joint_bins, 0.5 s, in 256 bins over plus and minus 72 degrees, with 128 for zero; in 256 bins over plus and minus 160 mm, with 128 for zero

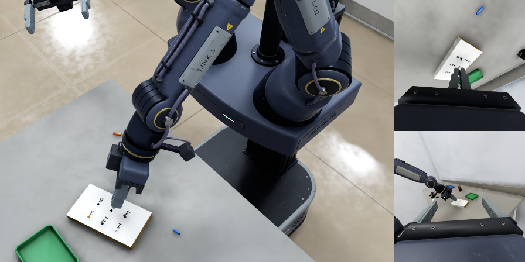R joints 39 10 0 120 71 80 51, 410 -235 227, 53 84 -7, 82 -53 -20, 110. L joints -48 40 -41 109 -3 14 -24, 532 107 63, 50 -2 -87, 58 75 31, 4. Torso joints 482. Camera 681 494 777, -41 -45 -79, -74 67 0

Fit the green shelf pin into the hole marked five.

128 128 128 128 128 128 128 255 141 126 140 127 145 126 140 0 128
